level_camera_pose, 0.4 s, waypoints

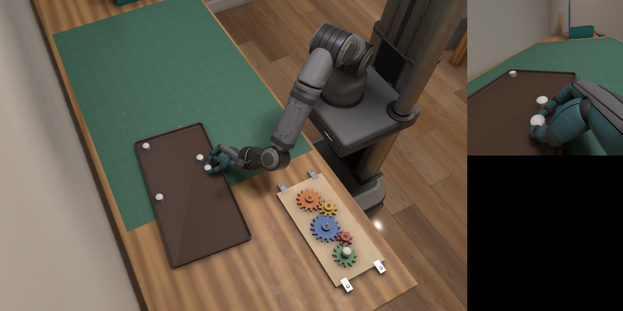R -82 992 627, -73 63 -27, -35 0 94, 8, tips 12 23 104, 13 51 105, 6 37 58. Base. Camera 1010, -1 83 56, 100 1 0
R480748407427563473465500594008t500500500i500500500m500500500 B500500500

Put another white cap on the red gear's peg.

R481746406427563473465500594000t501509498i502492497m500500497
